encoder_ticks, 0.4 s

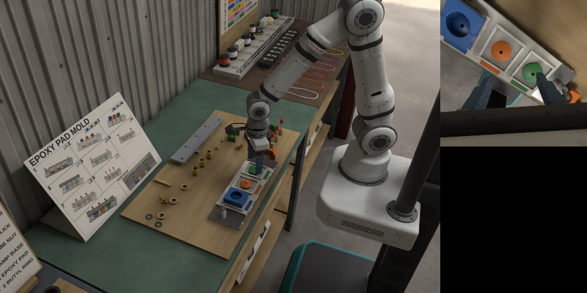R joints -24 13 132 1 35 -15, 395 155 110, -1 1 -100, 62 -79 -1, 70. Torso joints 512. Base. Camera 96 1122 986, 31 -71 -63, -92 -40 0
1770,2194,3550,2061,2449,1883,70,512,0,0,2048

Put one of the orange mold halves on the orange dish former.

1954,2161,3606,2054,2429,1297,70,512,0,0,2048
